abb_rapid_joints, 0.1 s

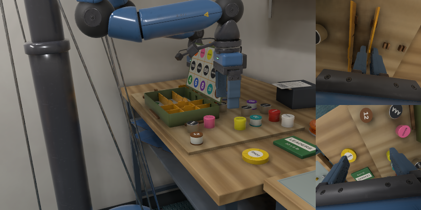R joints 15 -18 114 0 -96 -2, 315 -280 137, 0 0 -100, 22 97 0, 94. L joints 5 8 71 0 -78 -4, 467 246 42, 0 0 -100, -1 100 0, 14. Torso joints 837. Base. Camera -80 -958 376, 27 91 -31, 95 -31 -6
T_ROB_R: MoveAbsJ [15.1,-17.8,113.8,-0.2,-96.1,-2.2], vmax, fine, tool0;
T_ROB_R: g_MoveTo 94.0;
T_ROB_L: MoveAbsJ [4.6,7.6,70.6,0.1,-78.3,-4.0], vmax, fine, tool0;
T_ROB_L: g_MoveTo 14.1;
Set_torso [836.6];
Set_base [0.0,0.0,0.0];

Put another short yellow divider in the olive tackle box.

T_ROB_L: MoveAbsJ [4.6,7.7,70.5,0.1,-78.3,-4.0], vmax, fine, tool0;
T_ROB_L: g_MoveTo 0.1;
Set_base [0.0,0.1,0.0];
